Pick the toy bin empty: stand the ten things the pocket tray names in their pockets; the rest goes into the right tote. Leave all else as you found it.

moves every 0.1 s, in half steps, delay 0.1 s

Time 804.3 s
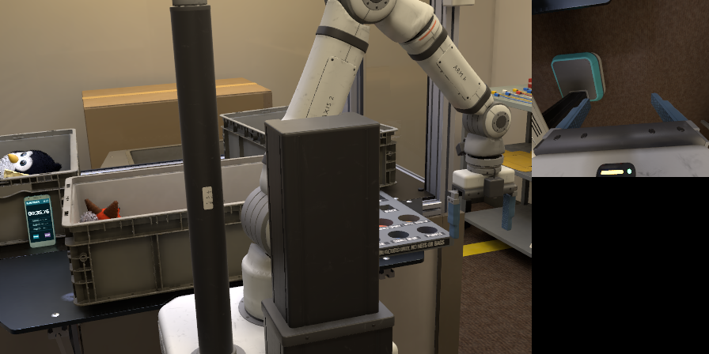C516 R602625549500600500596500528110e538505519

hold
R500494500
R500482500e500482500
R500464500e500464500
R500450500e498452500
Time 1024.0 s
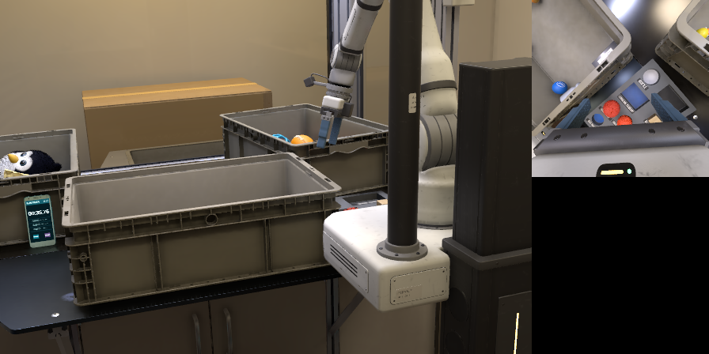C516 R530604660477597494537515592110e568486597

R431500482494536489500
R431500482496536488500
R431500484496536488500
R431500484499538490500
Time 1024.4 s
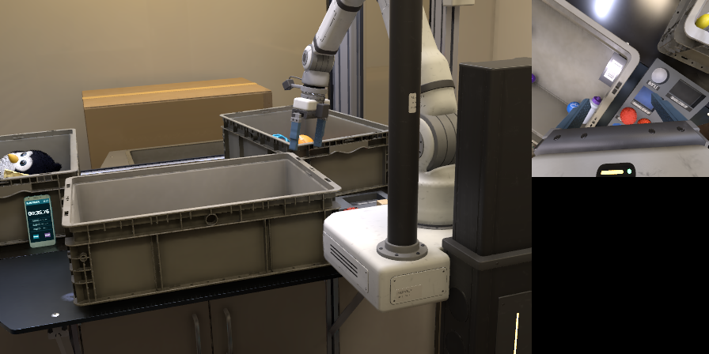C516 R516604656484599495560513579110e560487595

R431500484499538490500
R431500482499536490500
R431500482499536490500
R431500484499538490500
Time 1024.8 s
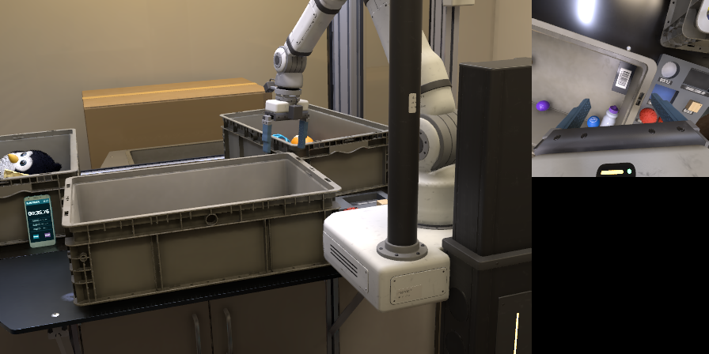C516 R502604653491600498579509561110e553489594

R433506484500538490500
R435518483501536492500
R448542488501532492500
R469572493501526494500
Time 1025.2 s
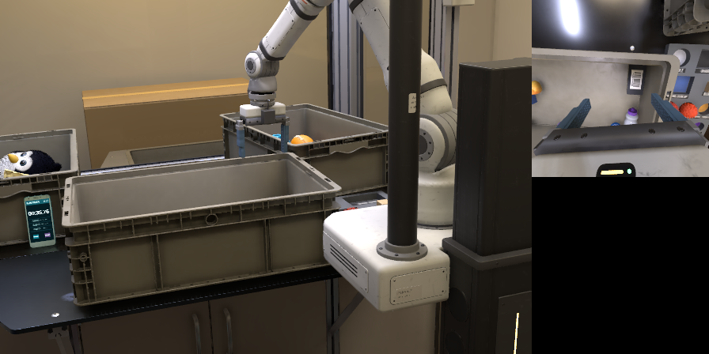C516 R488607649497600499592503538110e544492595

R490596498501516496500
R506602501
R515588504500502502500
R515568504
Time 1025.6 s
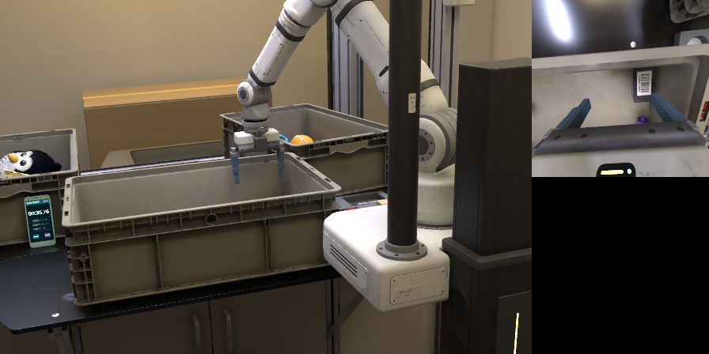C516 R487626649500600500596500529110e534500601

R510544502
R504522501
hold
hold
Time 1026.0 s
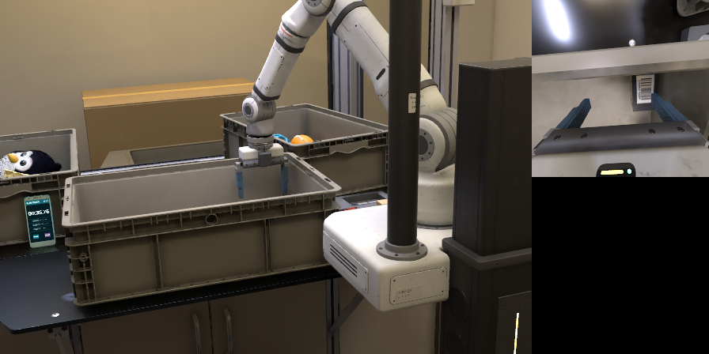C516 R488634650500600500596500529110e532505605

hold
R506518501
R511536504500500498500
R513546506
R511542506
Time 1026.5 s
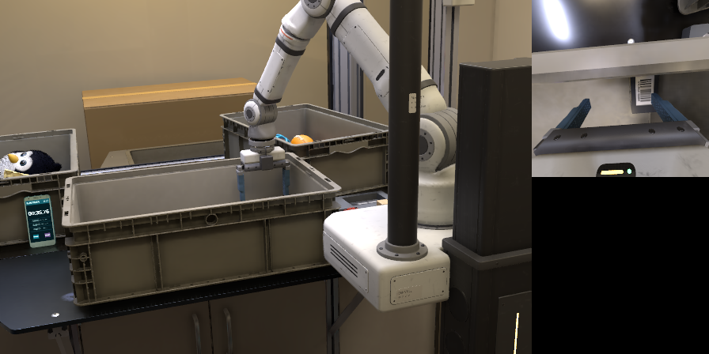C516 R490637650500600500596500529110e531506607

R509532503
R502520500
R491510495
R482506491
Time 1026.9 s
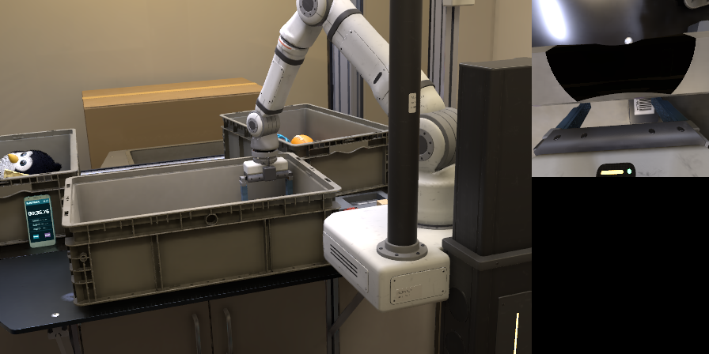C516 R491644651500600500596500528110e529510610

R474506486
R469506484
R467506483
R469506482
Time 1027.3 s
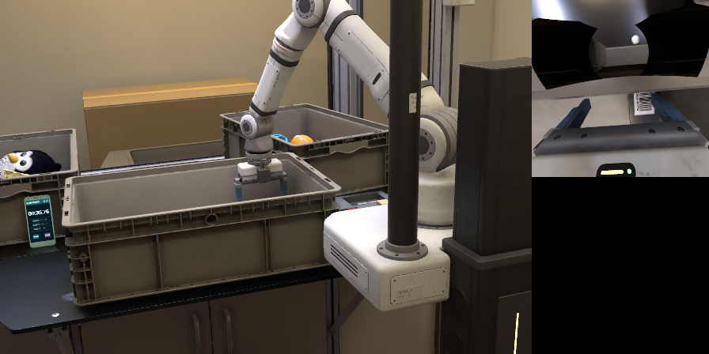C516 R487644649502600500596498528110e527511609

R471502482
R476498485498500502464
R487488492
R500478498
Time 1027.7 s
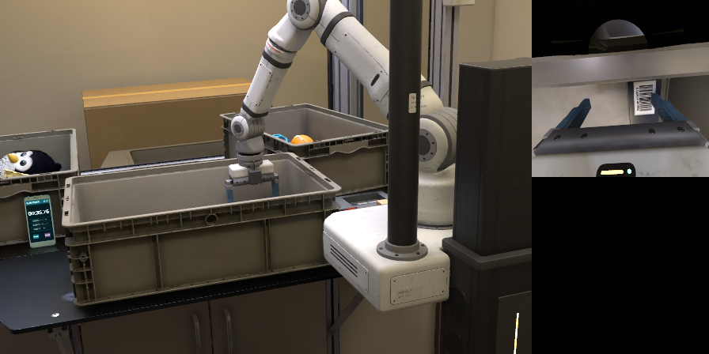C516 R482644646502600500596498529110e524512607

R525478506
R544484512500500502500
R549490515
R542492512
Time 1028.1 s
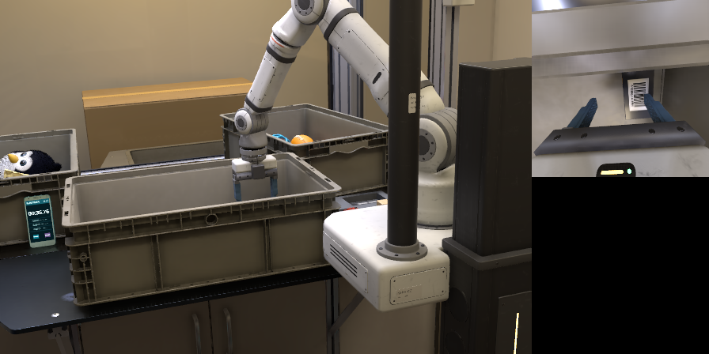C516 R485640647501600500596499529081e527509606

R527496506
hold
R502500502
hold
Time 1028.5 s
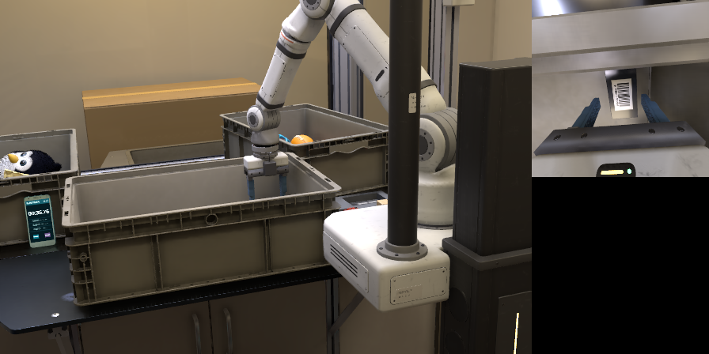C516 R492639648500600500596500529074e531507607

hold
hold
R505514503
R507526507
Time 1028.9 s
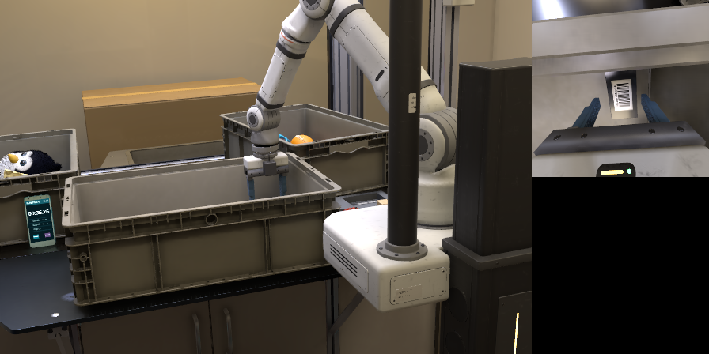C516 R491640649500600500596500529074e531507607

R507536507
R503538504
R500538500
R500534500
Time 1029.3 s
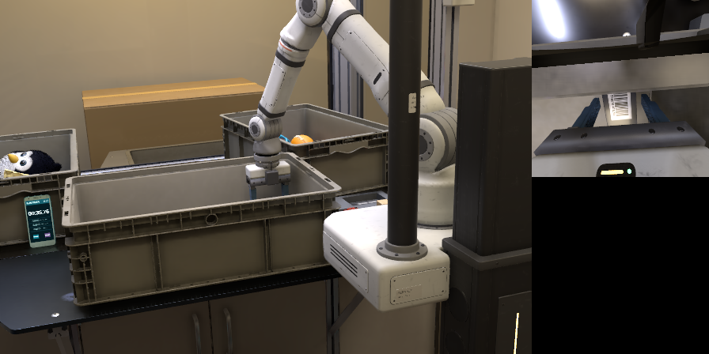C516 R493647650500600500596500529074e529511611

R500522500
hold
hold
R500500500500500500460
R500500500500500500460
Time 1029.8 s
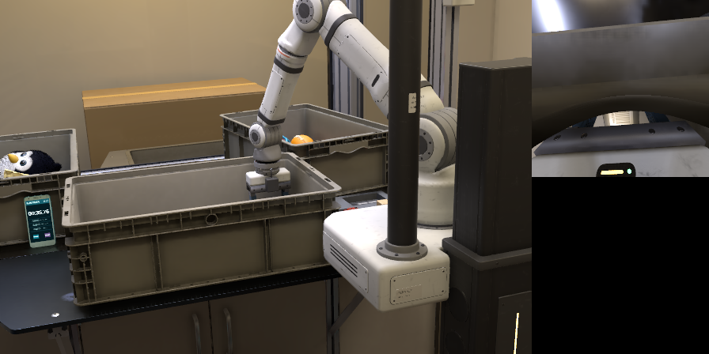C516 R493651650500600500596500529074e527514612

R500500500500500500460
R500498498500500500460
R502500498500500500460
R502500500500500500490
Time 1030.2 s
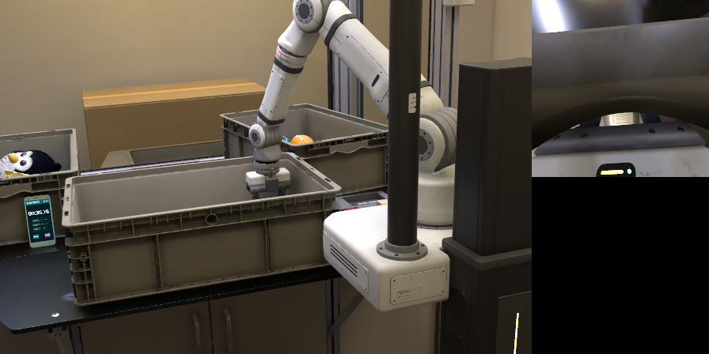C516 R492651650500600500596500529058e527514612

R500500500500500500490
R500500500500500500490
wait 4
R497476496
R497452492
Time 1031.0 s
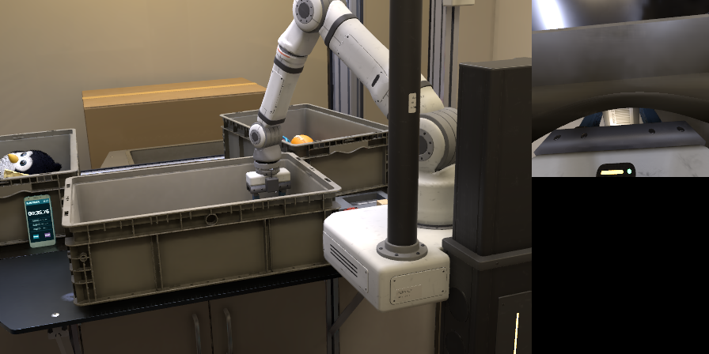C516 R493651650500600500596500529058e527514612

R494430489
R494420487
R490408487
R490398489
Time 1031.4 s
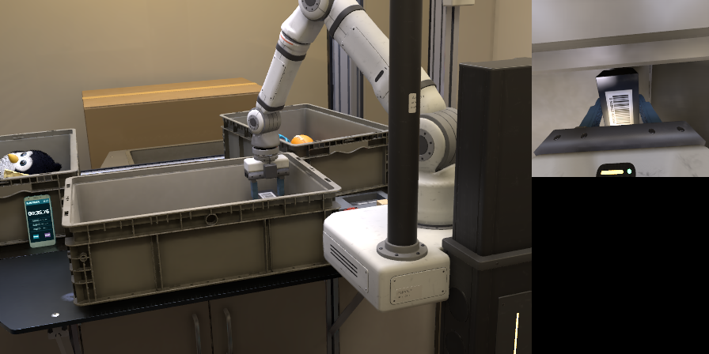C516 R492639648500600500596500529058e531506607

R488388490
R489382494500498500500
R498382500500492500500
R513390508500484500500
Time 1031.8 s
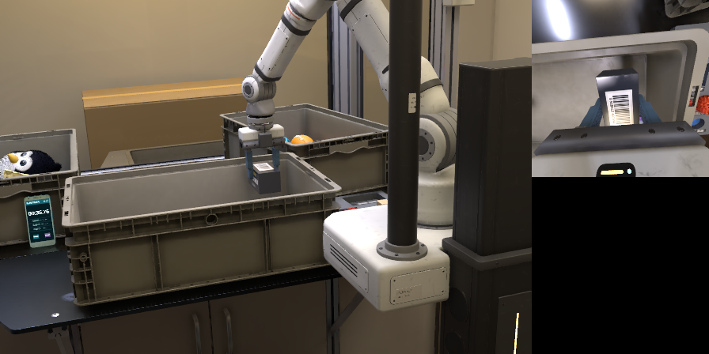C516 R489617646500600500596500529058e539495597

R533418519500474500500
R549452531500466500500
R556480538500460500500
R561494539500460498500
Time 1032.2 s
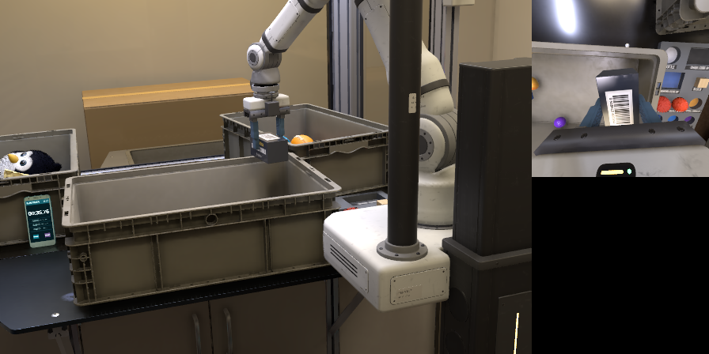C516 R495600649500600500589500545058e547489591

R560498537500460498500
R560498537500462500500
R561498539500462500500
R561498539500460500500
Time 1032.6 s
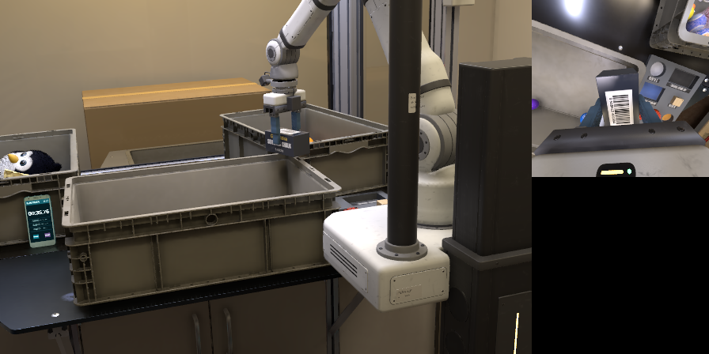C516 R507599657500600500573500568058e553489594

R560500537500460498500
R560498537500462498500
R560498537502462500500
R559498540502460500500
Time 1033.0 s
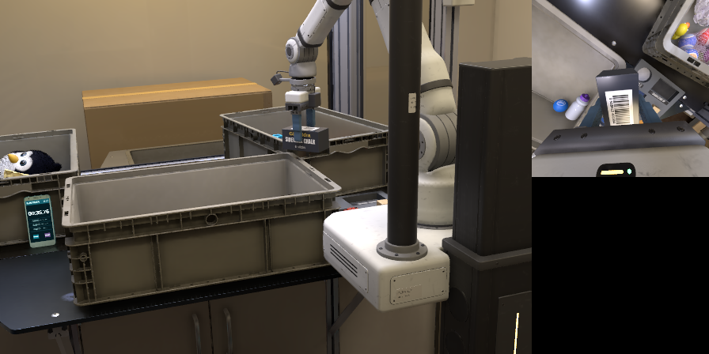C516 R519599665500600500552500586058e557489597

R558498538500460500500
R558498538500460500500
R561498539500462500500
R562498537500462498500
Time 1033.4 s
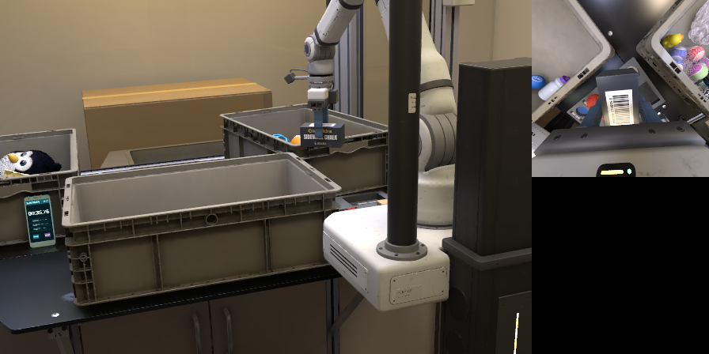C516 R531599673500600500526500597058e562489601

R560500537500460498500
R561504539500460500500
R563524541500462500500
R565548541502464500500
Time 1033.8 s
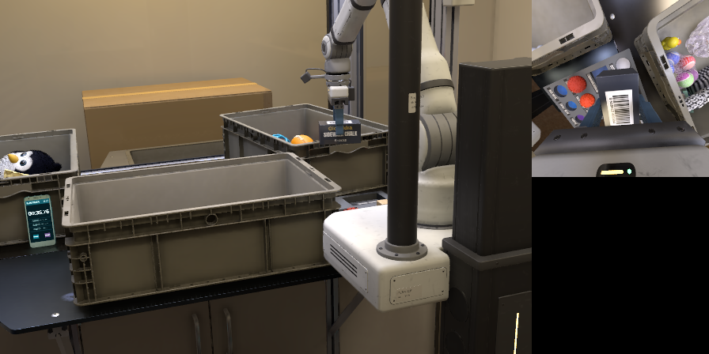C516 R544600682500600500498500600058e566491606

R558574538502470500500
R549590533500478500500
R540602526500486500500
R532604522502490500500
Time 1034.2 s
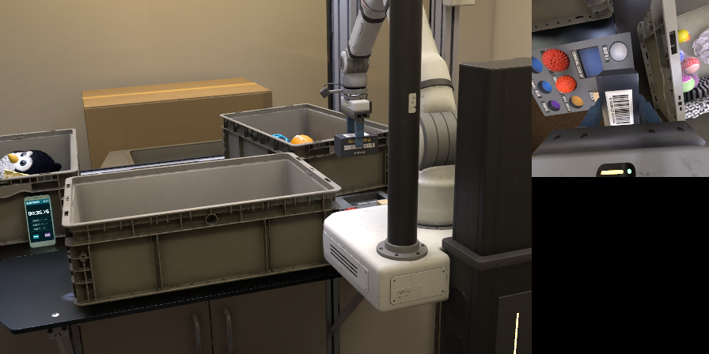C516 R556613689500600500476500597058e569498616

R522602513502492500500
R515596508
R509582505
R502560502
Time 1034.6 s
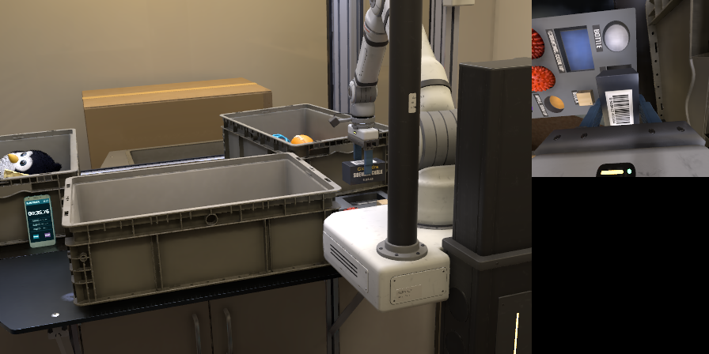C516 R561635693500600500471500596058e570509628

R500530498
R500510498
hold
hold
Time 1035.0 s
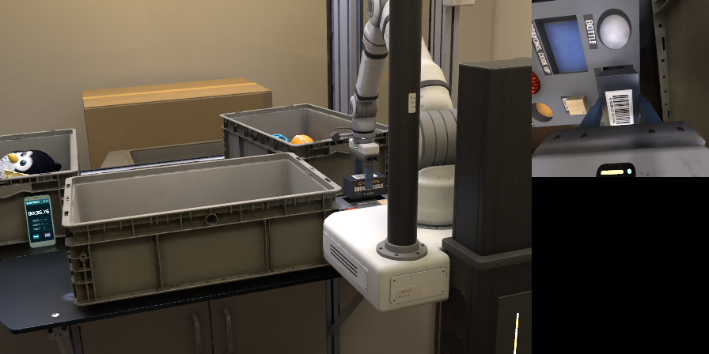C516 R561643693500600500471500596058e570514632

hold
R498502498500498500500
R496508499
R496512499
R498512498
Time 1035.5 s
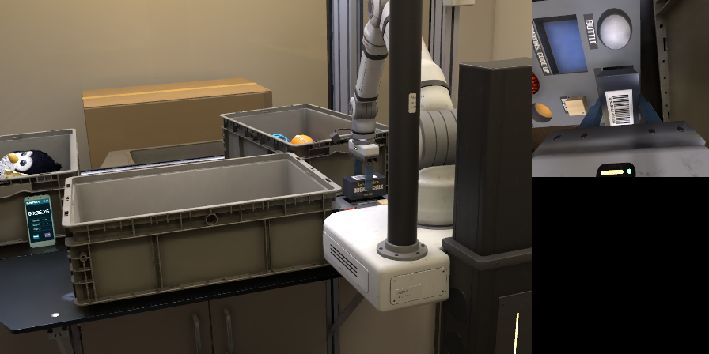C516 R561644693500600500470500595058e570514633

R500514498
R500518498
R500522500
R500522500
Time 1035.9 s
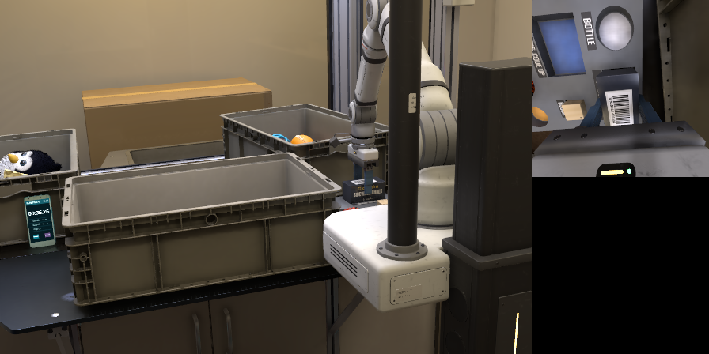C516 R561648693500600500470500595058e569516634

R502514500
hold
hold
hold
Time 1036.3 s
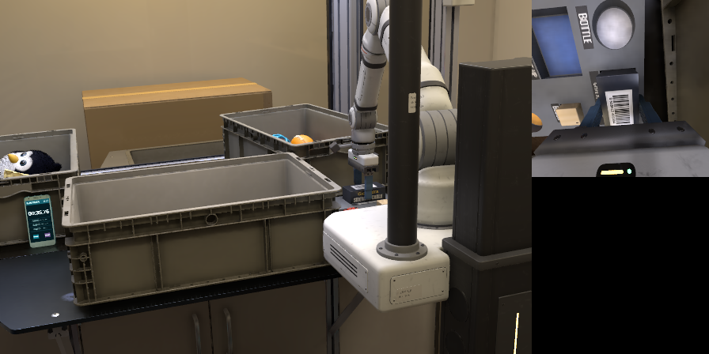C516 R561651693500600500470500595058e569518636

R500500500500500500510
hold
hold
R500498498
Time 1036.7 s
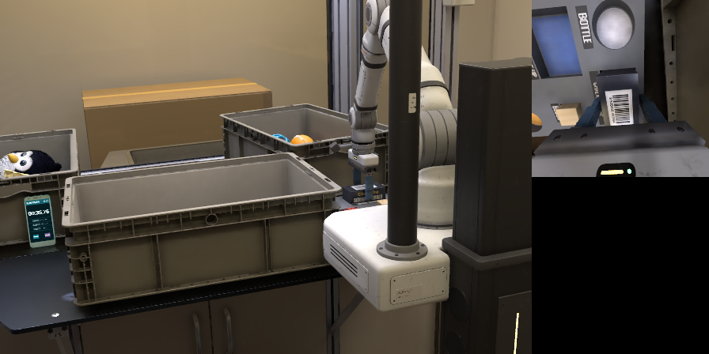C516 R561651693500600500470500595068e569518636

R500486498
R500460498
R495434497
R487416492
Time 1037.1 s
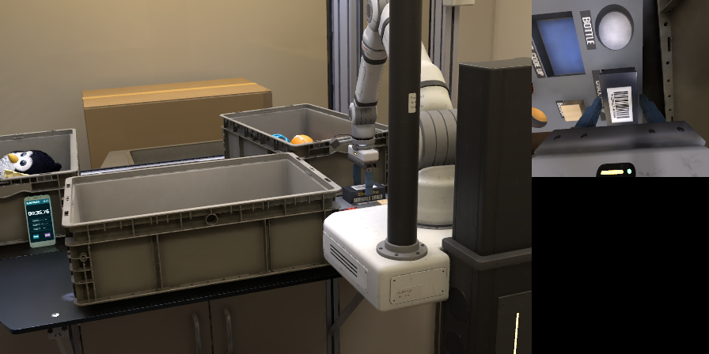C516 R561646693500600500470500595068e569516634

R471408484
R456406474
R442410464
R433414459
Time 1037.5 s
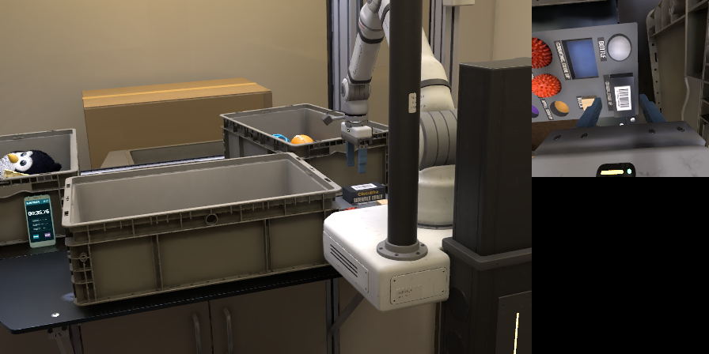C516 R554628689500600501470499595068e568505624

R425420457498500502500
R420428451
R413440448498500502518
R407454445
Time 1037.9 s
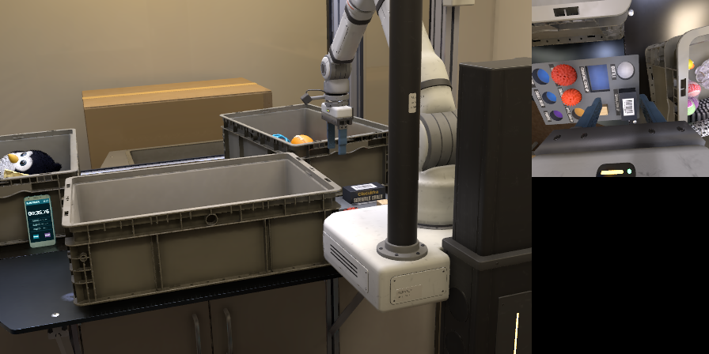C516 R539612679499600500470499595068e563496611

R402470442
R400482440498500502500
R400492440
R398498440
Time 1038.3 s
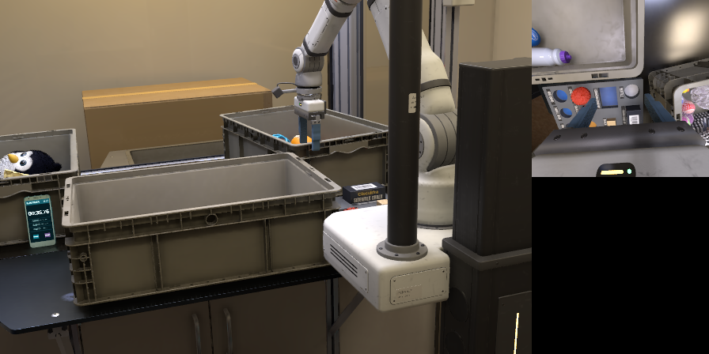C516 R519606667498600500470500595086e556492602

R398500438498500502500
R398500438
R398500440499502504500
R398500440
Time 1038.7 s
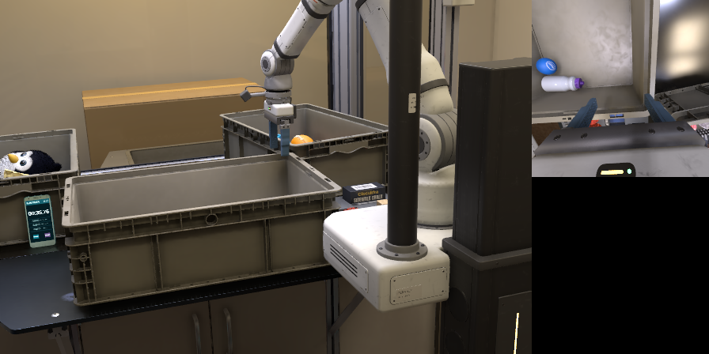C516 R498606655498600499470500595086e548492597

R398500440
R398500438
R398500438498500502500
R398500438499500504500
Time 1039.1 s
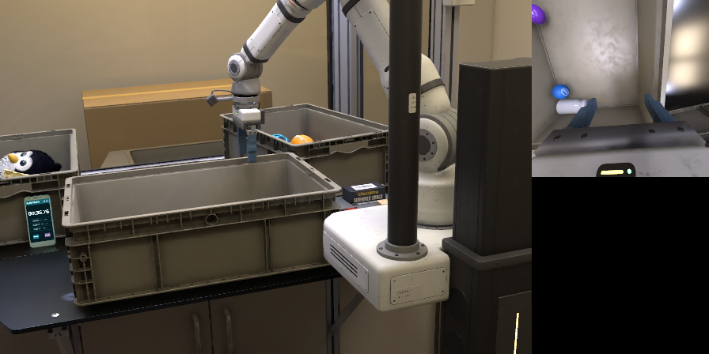C516 R477606642497600499471500596086e538494593

R398500440
R398500440
R398500440498500502500
R398500438
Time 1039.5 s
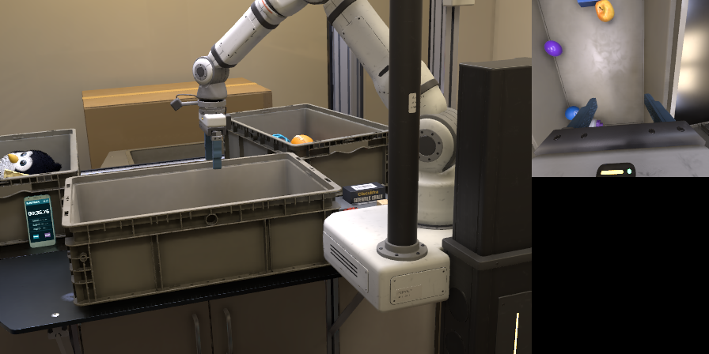C516 R456606630495600499471500596086e528498589

R398502440499500504500
R398508440
R400518442
R402526442
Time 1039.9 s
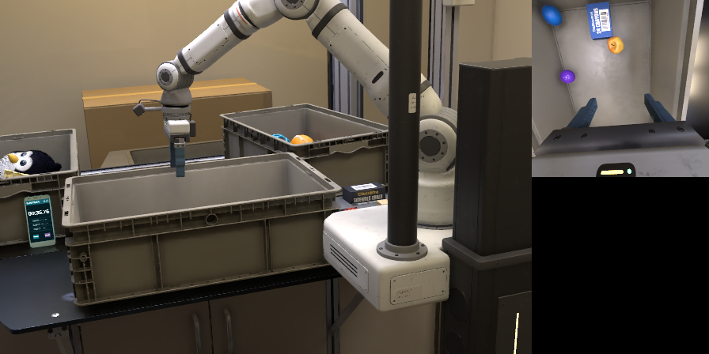C516 R435607617494600498471500596086e517505585

R405534444
R409540447499500504500
R413548448
R418554452
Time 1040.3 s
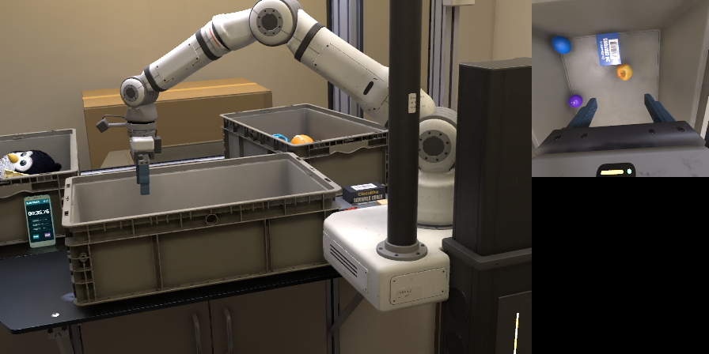C516 R416615606493600497471500596086e504517581

R422562455
R427566458
R438562465
R453550473
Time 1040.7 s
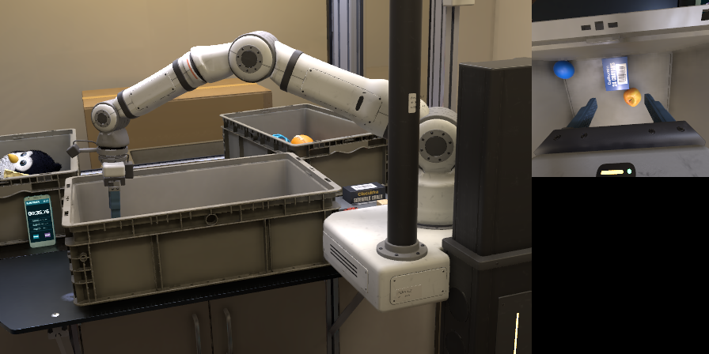C516 R401627596493600497471501596086e492535578

R471532482
R487514492
R496504499
hold
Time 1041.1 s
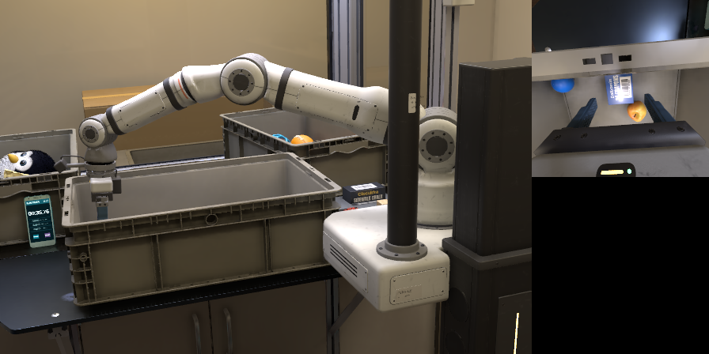C516 R396633593492600497471500596086e487546576

hold
R500520498499500506500
R500544498498500510500
R500560498498500512500
R497560496498500510500
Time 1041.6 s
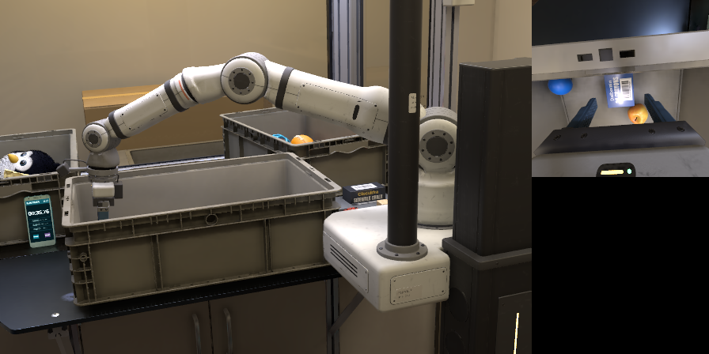C516 R396637593489599497471500596086e487545576

R495556497497500509500
R493550497
R494544499
R494536499
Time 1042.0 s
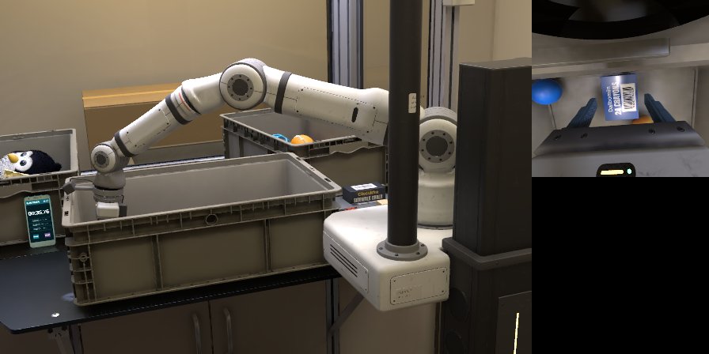C516 R395649592483598495471500596086e486549577

R496522499
hold
hold
R502500500500500500460
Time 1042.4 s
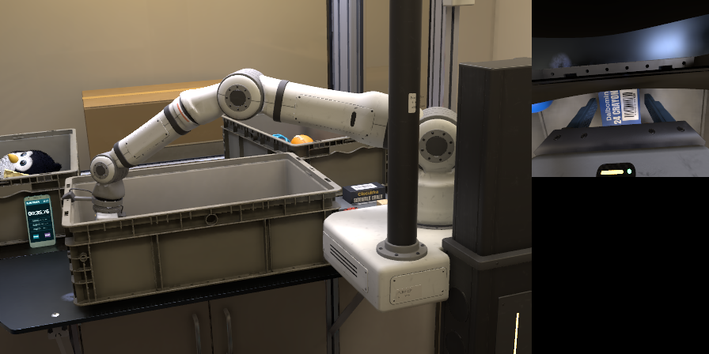C516 R394654592483598495471500596086e485554577

R502500500500500500460
R500500500500500500460
R500498500500500500460
R500500500500500500460
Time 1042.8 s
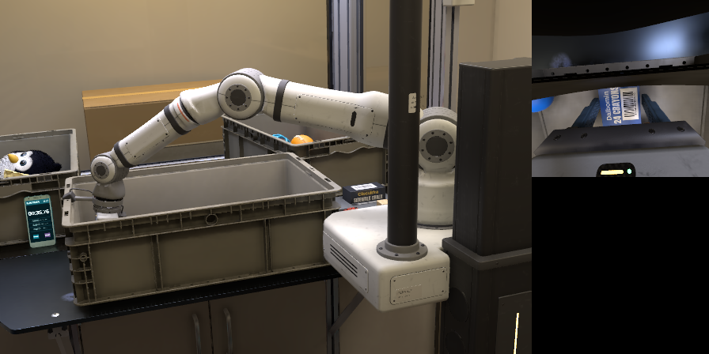C516 R394654592483598495471500596071e485554577

R500500500500500500490
R500500500500500500490
R500500500500500500490
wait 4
R508478501
R515454504
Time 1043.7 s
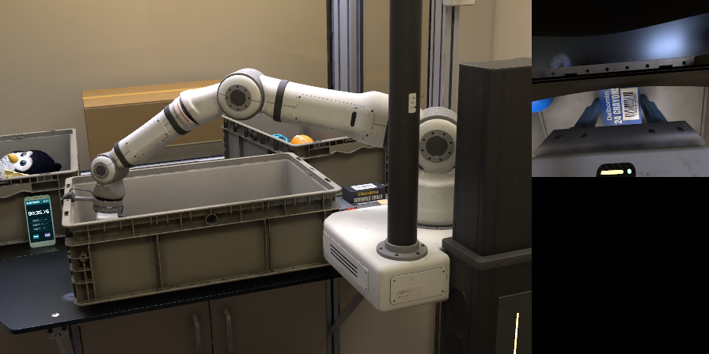C516 R394654592483598495471500596069e485554577

R519432507
R526424508
R528414512
R534402513
